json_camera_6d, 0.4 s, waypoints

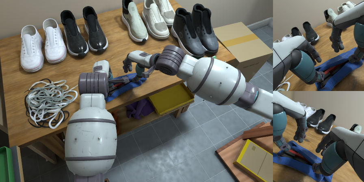R -24 -79 856, -29 51 81, -54 -79 30, 37, tips 21 29 153, 30 87 155, 6 86 155. L -120 -46 829, 12 36 92, 29 88 -38, 32, tips 21 -31 153, 30 -84 155, 6 -84 154. Base. Camera 1495, 1 -56 -83
{"right": {"position": [-0.024, -0.079, 0.856], "rotation": [-0.791, 0.350, -0.501, -0.538, -0.789, 0.298], "gripper": 0.037, "thumb": [0.021, 0.029, 0.153], "index": [0.030, 0.087, 0.155], "middle": [0.006, 0.086, 0.155]}, "left": {"position": [-0.120, -0.046, 0.829], "rotation": [0.949, -0.315, 0.000, 0.291, 0.878, -0.381], "gripper": 0.032, "thumb": [0.021, -0.031, 0.153], "index": [0.030, -0.084, 0.155], "middle": [0.006, -0.084, 0.154]}, "base": [0.000, 0.000, 0.000]}

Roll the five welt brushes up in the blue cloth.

{"right": {"position": [-0.029, -0.111, 0.874], "rotation": [-0.796, 0.394, -0.459, -0.517, -0.837, 0.179], "gripper": 0.029, "thumb": [0.021, 0.035, 0.153], "index": [0.030, 0.082, 0.154], "middle": [0.006, 0.084, 0.155]}, "left": {"position": [-0.139, -0.076, 0.847], "rotation": [0.960, -0.279, 0.040, 0.280, 0.927, -0.250], "gripper": 0.032, "thumb": [0.021, -0.032, 0.154], "index": [0.030, -0.083, 0.155], "middle": [0.006, -0.083, 0.154]}, "base": [0.000, 0.000, 0.000]}
